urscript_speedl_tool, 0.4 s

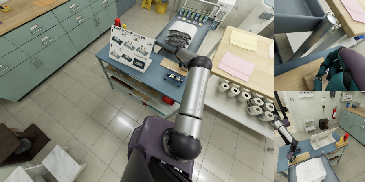R 443 765 630, 0 100 0, 100 0 6, 3, tips 18 33 106, 19 58 108, 6 43 69, -10 40 61, -21 39 55. Base. Camera 1580, 0 90 44, 100 0 0

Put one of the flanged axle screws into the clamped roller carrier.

speedl(in_tool([-0.113, -0.068, -0.068, 0.00, 0.00, -0.02]), a=5)
rq_move(255)
set_thumb([0.000, 0.000, 0.000])
set_index([0.000, -0.003, 0.000])
set_middle([0.000, 0.000, -0.008])
set_ring([0.001, 0.003, -0.007])
set_little([0.002, 0.003, -0.003])
set_base([0.000, 0.000, 0.000])
